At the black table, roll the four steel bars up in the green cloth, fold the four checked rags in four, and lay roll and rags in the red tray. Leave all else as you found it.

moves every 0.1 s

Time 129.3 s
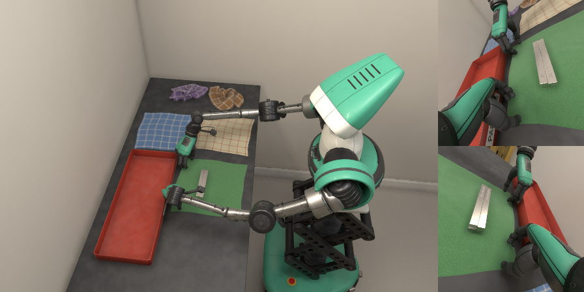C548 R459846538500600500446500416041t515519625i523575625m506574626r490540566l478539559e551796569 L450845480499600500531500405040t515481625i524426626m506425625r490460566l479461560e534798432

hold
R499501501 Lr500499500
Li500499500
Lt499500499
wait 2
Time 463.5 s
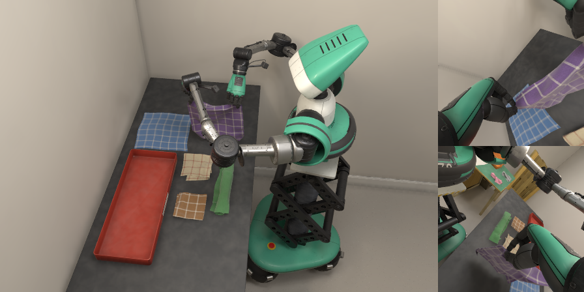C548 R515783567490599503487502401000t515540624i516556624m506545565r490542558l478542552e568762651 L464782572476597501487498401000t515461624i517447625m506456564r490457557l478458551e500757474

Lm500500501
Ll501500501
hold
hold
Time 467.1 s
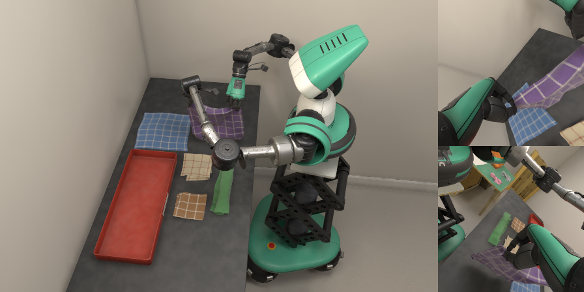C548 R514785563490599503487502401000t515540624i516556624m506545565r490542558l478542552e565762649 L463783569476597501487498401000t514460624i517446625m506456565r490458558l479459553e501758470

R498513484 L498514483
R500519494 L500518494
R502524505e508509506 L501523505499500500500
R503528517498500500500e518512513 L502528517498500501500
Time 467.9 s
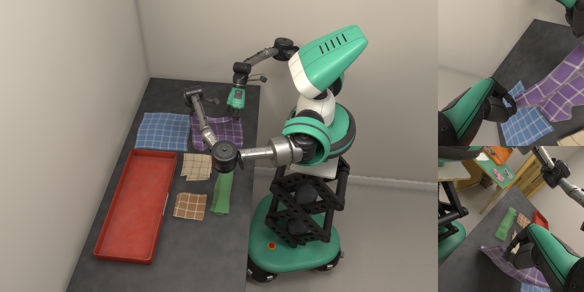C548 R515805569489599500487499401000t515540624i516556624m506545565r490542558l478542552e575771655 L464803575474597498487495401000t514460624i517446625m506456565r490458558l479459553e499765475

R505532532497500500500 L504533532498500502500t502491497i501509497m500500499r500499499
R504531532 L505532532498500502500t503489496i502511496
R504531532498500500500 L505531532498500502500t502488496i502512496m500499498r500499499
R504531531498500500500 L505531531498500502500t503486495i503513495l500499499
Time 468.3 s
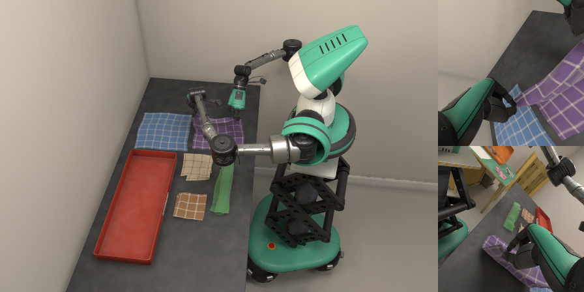C548 R517817582489599497487495401000t515540624i516556624m506545565r490542558l478542552e588776659 L465816588472596495488491401000t514460624i517447625m506455563r490457557l478459552e499769487

R504530530498500500500 L504530530498500502500e504509531
R504530529498500500500 L504530529498500502500e505507532
R504529529498500500500 L503529529499500503500i500511495r500500499
R504529528498500500500 L504528528499500503500
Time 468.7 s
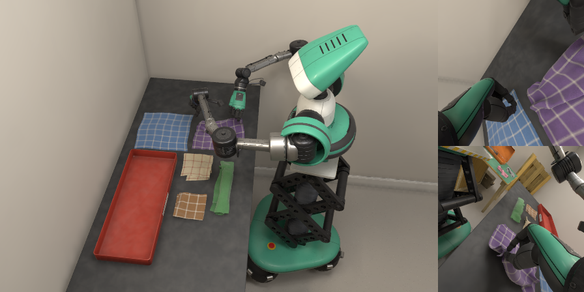C548 R519830594489599494487492401000t515540624i516556624m506545565r490542558l478542552e597778661 L467828600470595492488488401000t514457623i519449625m506455563r490457556l478458551e501773501

R504527528498500501500 L504527527499500502500
R504525525 L504525525499501501500
R503522523499500500500 L503523523
R502519519 L502519519500500501500t503492497i501509496m500500499r499499499l500500499
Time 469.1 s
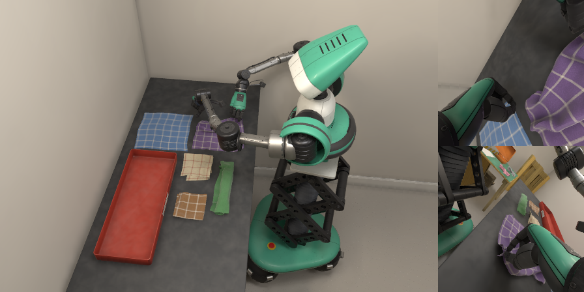C548 R520840604488599491488490401000t515540624i516556624m506545565r490542558l478542552e602780661 L468839610469595491487486402000t513457623i517449625m506455563r490457556l478458551e506778513

R502516515e503500500 L502515515t502500500i500501500
R501510510e501499500 L501510510500500501500m500501502r500501502l501501502
R500506506e501497501 L501506506t502499499m500501504r500502503l501501503
R500503503 Lm500501504r500502504l501501503
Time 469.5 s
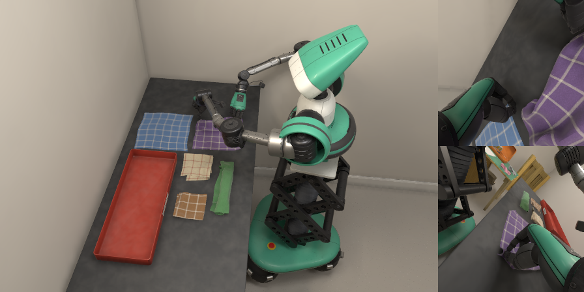C548 R521845609489599491488490401000t515540624i516556624m506545565r490542558l478542552e603779661 L468843615468594490488486402000t513459624i517448625m506456564r490458557l478459552e509780520

L500501501m500500503l501501502
Lm500500502r500500502
Ll500500501
Ll500500501
Rt501505498i501495498l501499501
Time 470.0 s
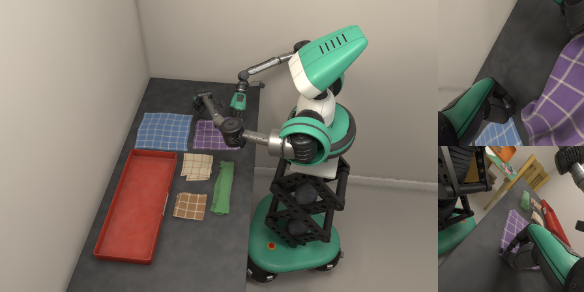C548 R521845609489599491487490401000t515540624i516556624m506545565r490542558l478541552e603779661 L468844615468594491488486402000t513459623i517448625m506456567r490458560l478460555e509780520

Rt501510497i502490497 L500499499
Rt501511496i502489496m500500499r499500499l500500499 L500498499501499500500
R501500501501500500500t501508497i501492497 L500496498502499499500t502499500i500500499m500501502r500501501l501500501
R501500501502500500500t500507498i500493498m500500498 L501494498502499499500t502502501i500497500m500501504r500500502l501501503
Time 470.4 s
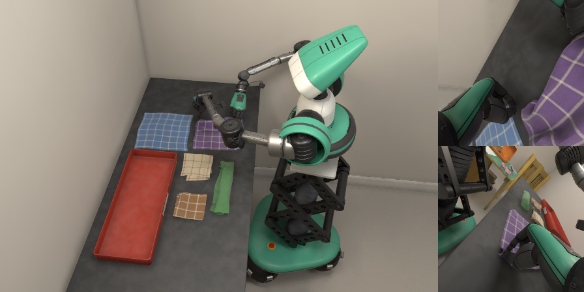C548 R521845609489599492487490401000t516540624i517555625m506545564r490542557l478541552e603779661 L468843615468594492488487401000t513460623i517448625m506456568r490459561l478460555e509780519

R500500502503500500500t500504499i500495499m500500501r500500501l501500501 L500492497502499498500t501507501i499492501m500500506r500500502l500501504
R500500502503500500500t500499500i500501500m500501504r501498503l500500503 L501491497503498498500t501505501i499495501r500500502l500501504
R500500503503500500500t500493500i499506500m500497507r500499505l501498506 L500490495503497498500t500507500i498493500r500500502l500500502
R501500502503500500500t500496501i500504501m500499508r500499504l501498506 L501488494503495498500t500501500i499498499m500500501r500500502
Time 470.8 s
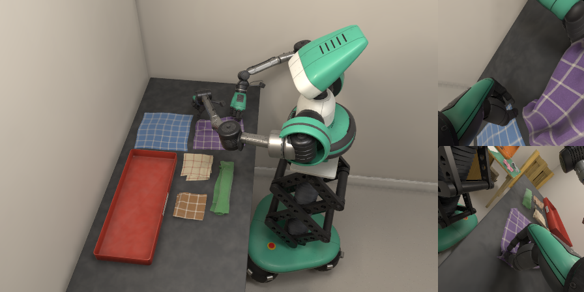C548 R521845611489599496488494401000t515536624i516558625m506543570r490541561l479540556e603779661 L469839613471596494491491401004t515467624i516440625m506456574r490459564l478461559e507779515

R501500502503500499500t500491501i499508501 L502485491503493497500t500505500i499494500r500500502
R501500503503500499500t500496500i500503500m500500502r500500502l500500502 L503483488503490497500t501502500i500498500e490489480
R500499503t500492500i499507500m500500502r500500502 L503481485503487496500t500507500i499494500r500501501
R500498503502500500500t500499500i500501500m500500501r500500502l500500501 L504479483503485496500t500502500i500498500
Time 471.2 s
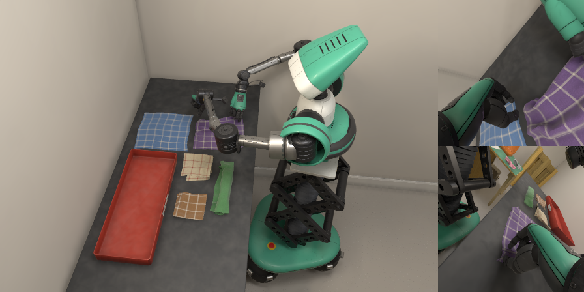C548 R521845612490599499488498401009t515530624i516563625m506543574r490541564l479539559e602778661 L470833609475597495503496400009t515470624i515437625m506456574r490459566l478461560e503776507

R500495503502501500500t500495500i499505500r500500502 L505480481503484496500t500506500i500493500
R500490503502503499500t500499500i500501500 L506482479503483496500t500502500i500498500
R499484503501505498500t500493500i500507500 L508486478502483494500t500506500i499494500
R498480503501507498500t500499500i500501500 L508489476502482494500t500502500i499498500
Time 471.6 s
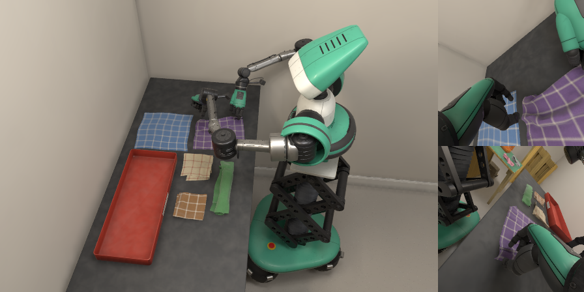C548 R521841613491600502483500401017t515524625i515569626m506544574r490541566l479539560e603777662 L473826600484598494529499404018t515476624i515430625m506456574r490460566l478461560e500773497

R496479502501509498500t500494500i499506500 L509491476502482494500t500505500i500495500
R494480502500511497500t500499500i499501500 L509493476502482494500t500502500i500498500
R491482501499513497500t500495500i500505500 L509495478503483494500t500504500i500496500e498495480
R489486500498515497500t500499500i500501500 L509497478503484495500t500502500i500498500e499497480
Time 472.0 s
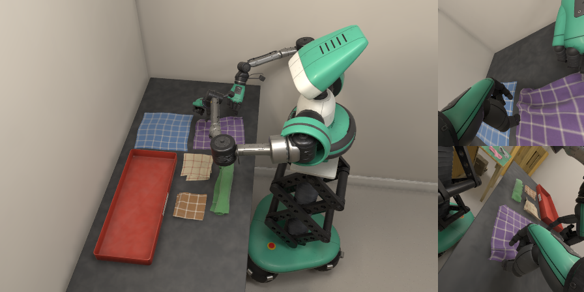C548 R518833614495600503467501405023t515521625i515573626m506544574r490541566l479539560e604775662 L477824591493600495551500414023t515480624i515426625m506456574r490460566l478461560e499771488

R487490499498517497500t500496500i500504500 L509498479503484495500t500503500i500497500
R485491499498518496500t500499500i500501500 L510499480503484496500
R485493498497519496500t500497500i500503500 L510500480503484496500t501502500i500498500
R484493498497519497500t500499500i500501500 L510500480503484496500t501502500
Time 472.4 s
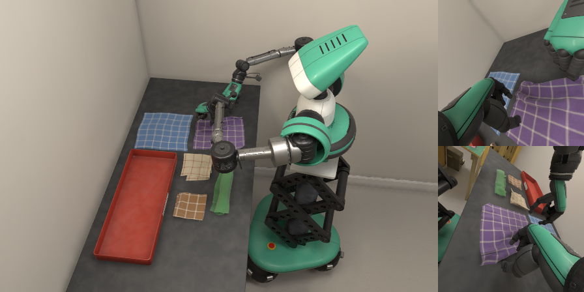C548 R513830613501600499445500417026t515518625i515576626m506544574r490541566l479539560e602775662 L481823583499600499569500427027t515482624i515424625m506456574r490460566l478461560e499772480

R485493498497519497500t500497500i500502500 L509500480504484496500t500502500i500499500
R485492498498519497500t500499500 L509500480504484496500t500502500i500498500
R485493498498519496500t500498500i500502500 L510500480504484496500
R485494498497519496500 L510500480503485496500t500501500
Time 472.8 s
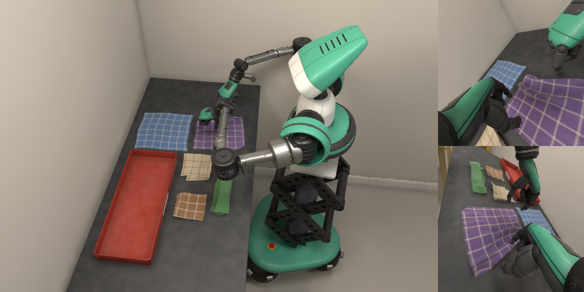C548 R507827612506600495425501434029t514517625i515577626m506544574r490541566l479539560e599775662 L485823575504600506583500445030t515484624i515422625m506456574r490460566l478461560e500774473

R486496498497519497500 L510502482503485496500e503501487
R487497498497519498500t501499500i500501500 L509503484503485497500t500501500
R489500497497519499500 L509504487503485498500
R490503498496519499500 L508506488503486498500
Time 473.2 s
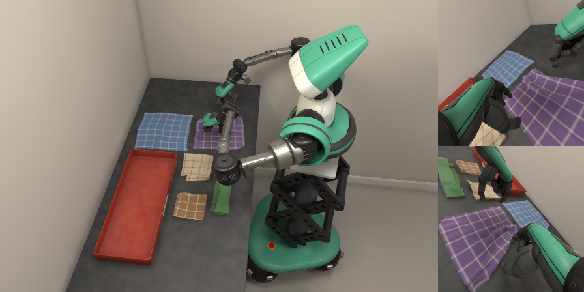C548 R502827611506599489410501456031t515516624i515578626m506544574r490541566l479539560e597775661 L489825569506599512593499463031t515485624i515422625m506456574r490460566l478461560e502775468

R491505497496519499500t500499500 L508506490504486498500
R491506497496519499500 L508507490504486499500i500499500
R491506497497519499500e495501499 L508507490503486499500
R492505497497519499500e495500499 L508507490503487499500
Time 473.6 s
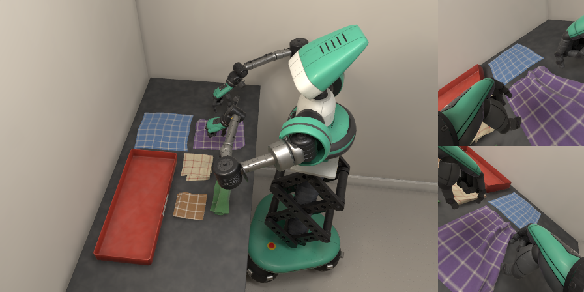C548 R498829610505598483403501478031t515515625i515578626m506544574r490541566l479539560e596776661 L491827566505598517598499479031t515485624i515421625m506456574r490460566l478461560e503779466

R492504497497517499500 L507506492503488499500
R493504497497515499500i500501500 L506505493503489499500t500501500
R495503498498511499500 L505504495502492499500
R497501499498508500500 L503503496501494500500
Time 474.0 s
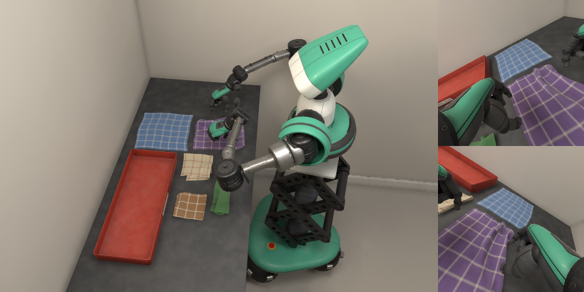C548 R495831609502598478400502498032t515515625i515579626m506544574r490541566l479539560e594777660 L494829563503597522600498494032t515485624i515421625m506456574r490460566l478461560e504781466

R498501499
L501500499
R500500500
hold
hold
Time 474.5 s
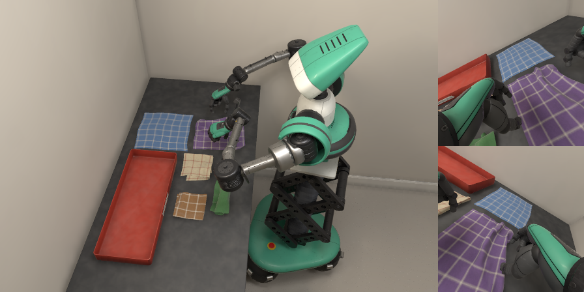C548 R495831609501597477400502502032t515515625i515579626m506544574r490541566l479539560e593777660 L494830562502597522600498496032t515486624i515421625m506456574r490460566l478461560e504782466

L501503501
L501507502i500499500e499500503
L501515502499500500500
L500520503498500500500t500501500
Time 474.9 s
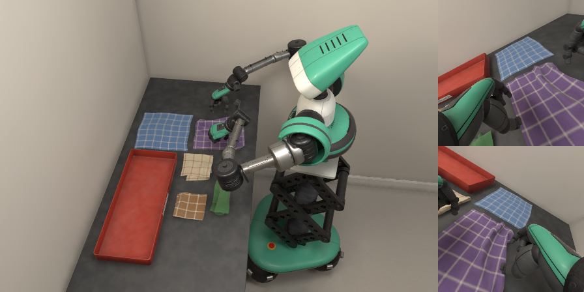C548 R495831609501597477400502502032t515515625i515579626m506544574r490541566l479539560e593777660 L494834563502598521600498496032t515486624i515420625m506456574r490460566l478461560e504782467

L501524503498500500500
L502524503498500500500
L502521502
L501517501
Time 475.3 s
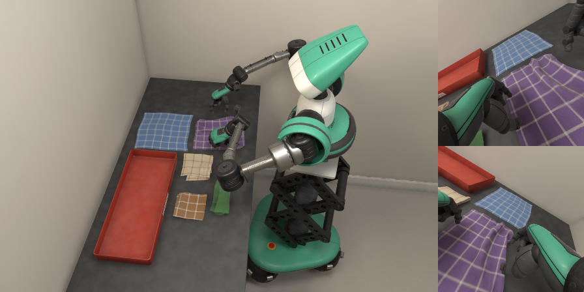C548 R495831609501597477400502502032t515515625i515579626m506544574r490541566l479539560e593777660 L494843564503598519600498497033t515486624i515420625m506456574r490460566l478461560e504786469

L500512501
L500508500
L500505500
L500504500e499498501
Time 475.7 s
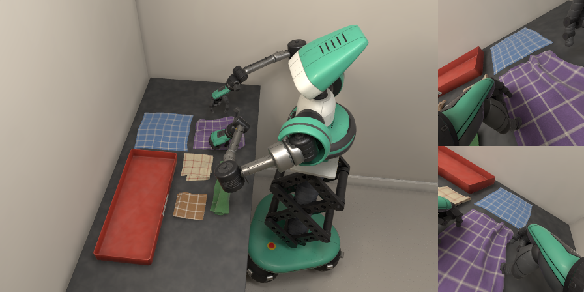C548 R495831609501597477400502502032t515515625i515579626m506544574r490541566l479539560e593777660 L494846564502598519600498497033t515486624i515421625m506456574r490460566l478461560e505788470

hold
Li500499500
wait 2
Lt500497500i500503500
Lt501492500i501508500m500500498r500500499l501500499
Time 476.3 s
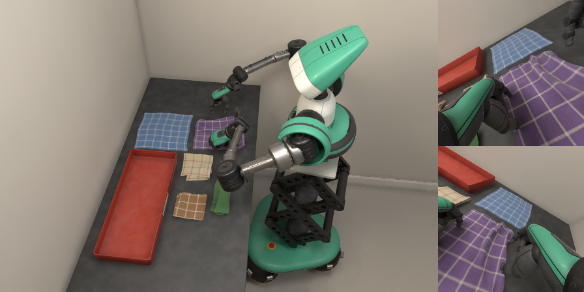C548 R495831609501597477400502502032t515515625i515579626m506544574r490541566l479539560e593777660 L494846564502598519600499497031t515485624i515421625m506456574r490460566l478461559e504787470

Lt501486499i501513499m500500497r500500497l501500497
Li501512499m500500497
Lt500491499i500509499m500500497r500500497l501500497
Li500504500m500500497r500500497
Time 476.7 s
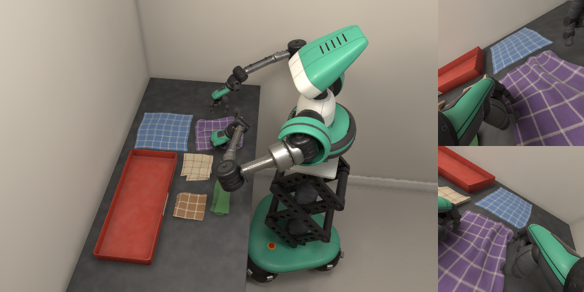C548 R495831609501597477400502502032t515515625i515579626m506544574r490541566l479539560e593777660 L494846564502598519600498497012t516472623i516434624m506456570r490460562l479461556e504787470

Lt500499500i500501500r500500498l500500499
Lt499503501i499496501m500500502r500500501l500500501
Lt499507501i499493501m500501504r500500502
Lt499508501i499492501m500500505r500500502l500500502
Lt499508501i499492501m500500502r500500502l500500502
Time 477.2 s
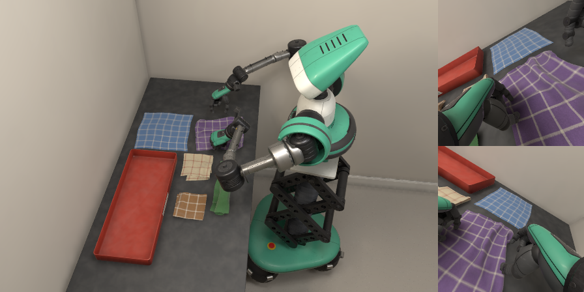C548 R495831609501597477400502502032t515515625i515579626m506544574r490541566l479539560e593777660 L494846564502598519600498496017t515476624i516431625m506457573r490460563l479461557e504787470

Lt499507501i499493501m500499502r500500502
Li499494500m500500501r500500502l500500502
Lt500504500i500494500r500500502
Lt500500499i499498501
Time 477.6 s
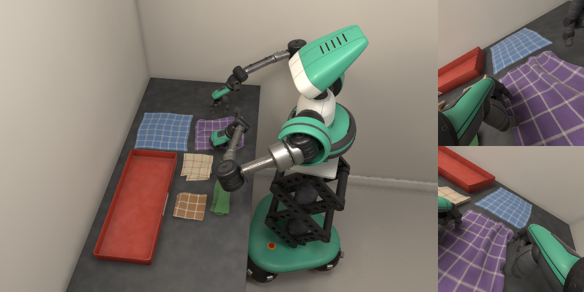C548 R495831609501597477400502502032t515515625i515579626m506544574r490541566l479539560e593777660 L494846564502598519600498496025t515481625i515425625m506457574r490460565l478461559e504787470

Lt500494499i500503500
Lt501485498i501512498m500500497r500499498l501500498
Lt502477495i503521495r500500497
Lt502476493i503524493m500500497r500500497l501500497
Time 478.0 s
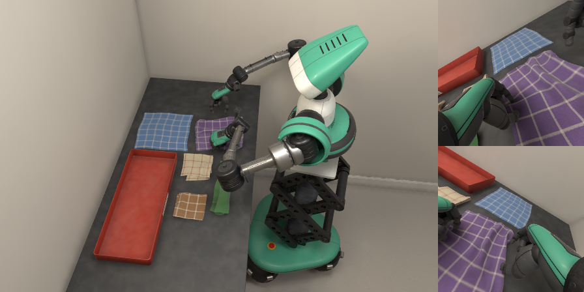C548 R495831609501597477400502502032t515515625i515579626m506544574r490541566l479539560e593777660 L494846564502598519600498497005t516467622i516437623m507457572r490460564l479461558e504787470

Lt501485495i502514496m500500497r500500497
Lt500496500i500503500m500500497r500500497l500500498
Lt499500501i499500501m500500497r500500497l500500498
Li499499501m500500497r500500497l500499498
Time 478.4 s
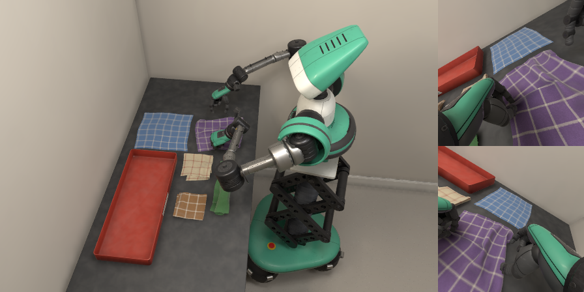C548 R495831609501597477400502502032t515515625i515579626m506544574r490541566l479539560e593777660 L494846564502598519600498497000t516460621i517444622m507457568r490460561l479461555e504787470

Lt499501501i499498501m500500497l501499498
Lt500502501m500500497r500499498l500499498
Lm500499498
Lt500500501i500500501m500499500r499498499
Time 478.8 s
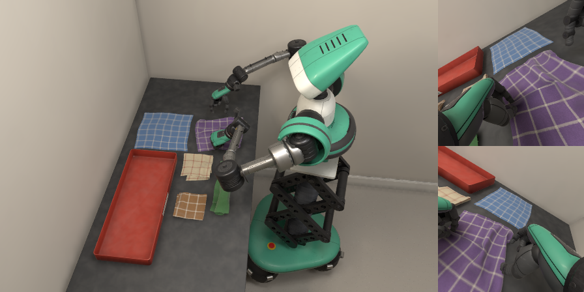C548 R495831609501597477400502502032t515515625i515579626m506544574r490541566l479539560e593777660 L494846564502598519600498497000t516461622i516443623m507456565r491459558l479459553e504787470

Lt501494499i501506499
Lt501490497i502510497m500500499l500499500
Li501508497r500499499l500499499
Lt500495499i500504499
Lt500498500i500501500m500499499r500499499
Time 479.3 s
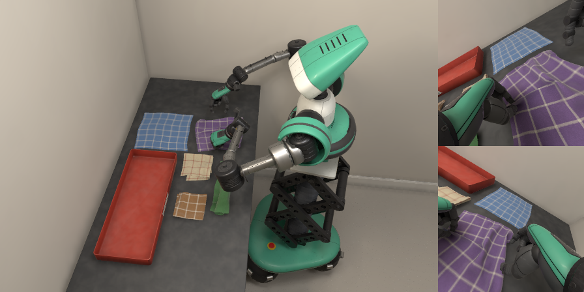C548 R495831609501597477400502502032t515515625i515579626m506544574r490541566l479539560e593777660 L494846564502598519600498497000t516459623i516444624m507455564r490457557l478458552e504787470

Lt499500500i500500501
Lt500501500i500499500m500500501r500501501l501501501
Lt500497499i500503499m500501503r500501502l501501502
Lt500491497i501508497m500501502
Lt501490497i502509497m500500499r500499499l500499500
Ll500499498
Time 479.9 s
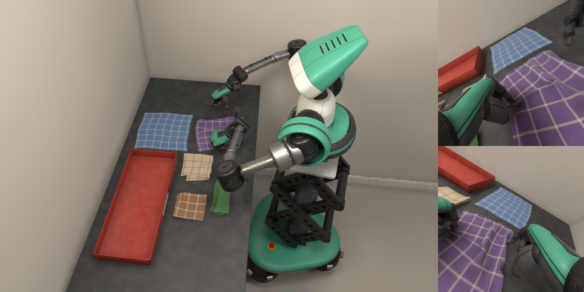C548 R495831609501597477400502502032t515515625i515579626m506544574r490541566l479539560e593777660 L494846564502598519600498497000t516459623i517445624m507456565r490457558l478459553e504787470

Lr500499498
Li501509497m500500499
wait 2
L500499498t500490497
L500497496i501509497r500500499
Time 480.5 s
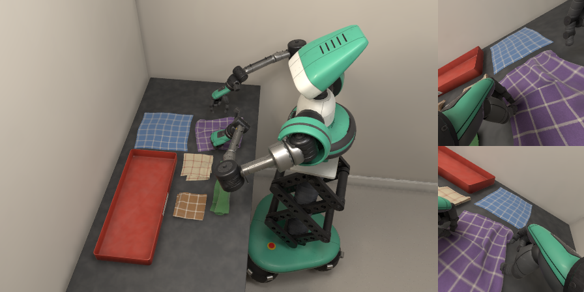C548 R495831609501597477400502502032t515515625i515579626m506544574r490541566l479539560e593777660 L494846564503598519600498497000t516459623i517444624m507455563r490457556l478458551e505787470

L500495493501500500500i501510496
R500499499t500499500 L500492490m500499499
R500499497501500500500 L499491486502500500500t501490496
R500500496502499500500i500501500 L499492483502500500500
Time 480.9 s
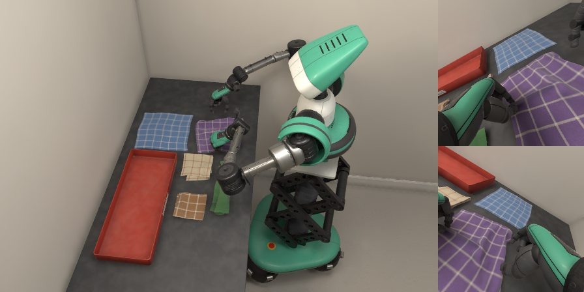C548 R495831608501598478400502502032t515514625i515579626m506544574r490541566l479539560e593777660 L494843559502598521600498497000t516459623i516445624m507455563r490457556l478458551e505786465

R501500495502498500500 L499495481502500500500
R501500494t500499500 L500496480
R500499494501499500500 L500496482501500500500
R500500495501499500500 L500497484501500500500
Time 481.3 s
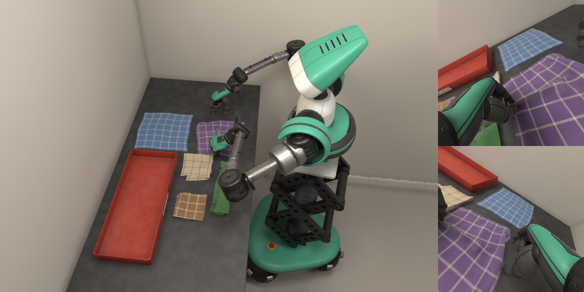C548 R495831607502598479400502500033t515514625i515580626m506544574r490541566l479539560e592777660 L494841553502597523600498496000t516459623i516445624m507454562r490457556l478458551e508784456

R500499497501498500500 L500498489
R500500498501499500500 L499499493501500500500
R500500499 L500499496
hold
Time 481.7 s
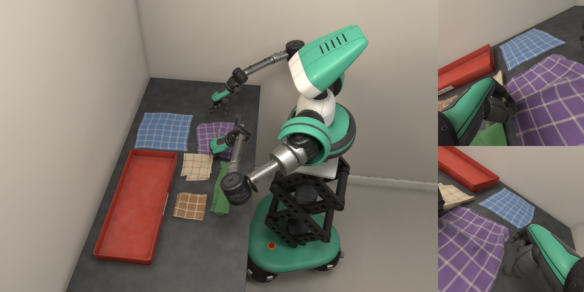C548 R495831606502598481400502499034t515513625i515580626m506544574r490541566l479539560e591778660 L494841549502597524600499496000t516459623i516445624m507454562r490457556l478458551e510783452

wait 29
R501502499
R501505497
R502511495501500500500
R502516494
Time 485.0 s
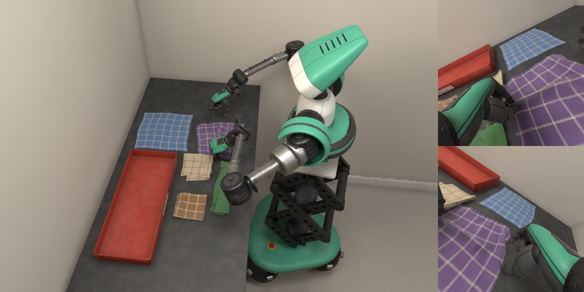C548 R495833605502598481400502498034t515513625i515580626m506544574r490541566l479539560e591778659 L494841549502597524600499496000t516459623i516445624m507454562r490457556l478458551e510783452

R502521493501500500500
R502521494
R502519495
R501515497
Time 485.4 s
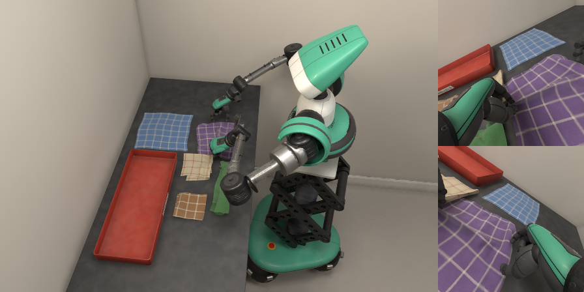C548 R496841602502598482400502498034t515513625i515580626m506544574r490541566l479539560e590782658 L494841549502597524600499496000t516459623i516445624m507454562r490457556l478458551e510783452

R501513499501500500500
R500510500e497500499
R500509501
R500507501
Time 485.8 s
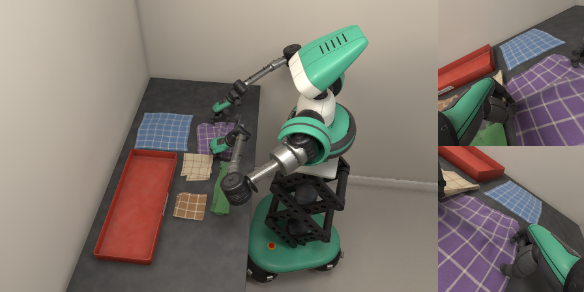C548 R496846602502599483400502499034t515513625i515580626m506544574r490541566l479539560e589783658 L494841549502597524600499496000t516459623i516445624m507454562r490457556l478458551e510783452

R501506500
R501504500
hold
hold
R501504500
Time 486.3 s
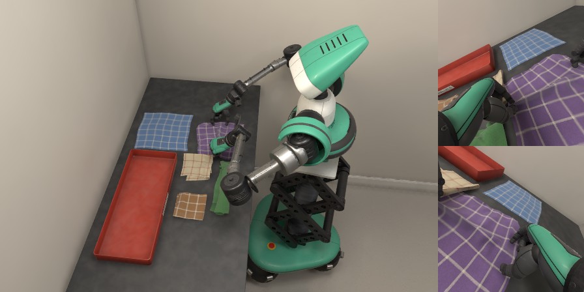C548 R496846602501599483400501499033t515513625i515580625m506544574r490541566l479539560e589783658 L494841549502597524600499496000t516459623i516445624m507454562r490457556l478458551e510783452

Rt500502500i500499500
Rt500505500i500495500m500500499l500500499
Rt501510499i501490499m500500497r500500498l500500498
Rt501513498i501487498r500500497l501500497
Rt500512498i501487498m500500497r500500497
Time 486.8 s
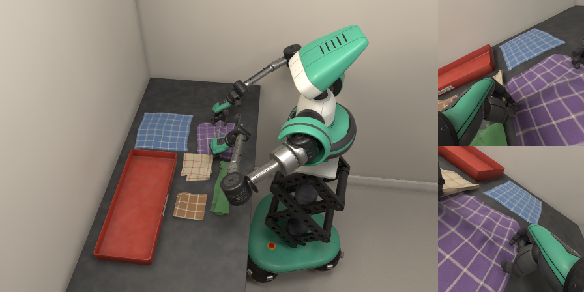C548 R496847602501599483400501499021t516522624i516572624m506544572r490541564l479539558e589783658 L494841549502597524600499496000t516459623i516445624m507454562r490457556l478458551e510783452

Rt500506499i500494499m500500497r500500497l501501497
Ri500499501m500500497r500500497
Rt500500501
Rt499498501i499502501r500500499
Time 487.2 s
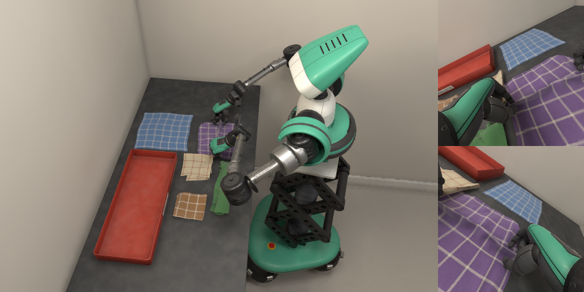C548 R496847602501599483400501499012t516527623i516566624m506544568r490541560l479540555e589783658 L494841549502597524600499496000t516459623i516445624m507454562r490457556l478458551e510783452

Rt499495501i499505501m500500502r500500502l500500502
Rt499493501i499508501m500499504r500500504l500500503
Rt499492501i499508501l500500503
Rt499493501i499508502m500500503
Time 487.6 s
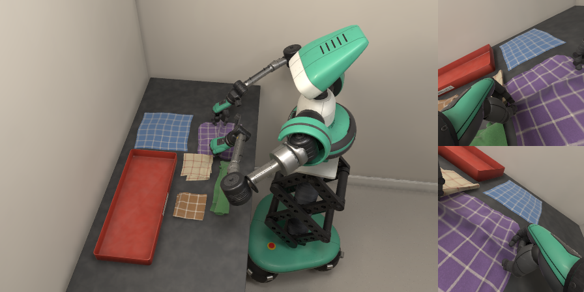C548 R496847602501599483400501499019t515523624i515570624m506543572r490541564l479540558e589783658 L494841549502597524600499496000t516459623i516445624m507454562r490457556l478458551e510783452

Rt499494501i499508502r500500502l500500502
Rm500501502
Rt500501500i499505501l500499501
Rt500503500
Rt500505499i499501500
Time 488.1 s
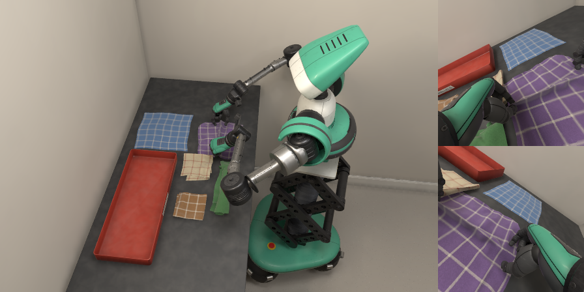C548 R496846602501599483400501498023t515519625i515571626m507544574r490540566l479539560e590783658 L494841549502597524600499496000t516459623i516445624m507454562r490457556l478458551e510783452

Rt500506499i500496499
Rt501512498i501489498m500500498r500500498l500500498
Rt502516496i502483496m500500497r500500497l501500497
Rt502518495i503481495m500500497r500500497
